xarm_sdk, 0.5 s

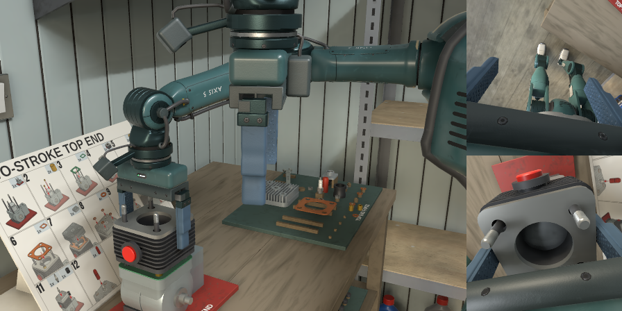R 559 -63 158, 0 0 -100, 93 -36 0, 104. L 357 178 359, 0 0 -100, 0 -100 0, 110. Base. Camera 307 642 516, 16 -94 -29, -99 -17 0
right.set_servo_cartesian([559.2, -62.7, 158.2, 179.9, -0.2, 69.0])
right.set_gripper_position(803)
left.set_servo_cartesian([357.1, 178.3, 359.1, 180.0, 0.0, 0.1])
left.set_gripper_position(850)
base.move(0.0, 0.0, 0.0)

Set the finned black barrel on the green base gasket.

right.set_servo_cartesian([558.5, -62.2, 155.5, 179.8, 0.0, 69.0])
right.set_gripper_position(726)
left.set_servo_cartesian([356.8, 178.5, 358.9, 180.0, 0.0, 0.1])
base.move(-0.1, 0.0, 0.0)
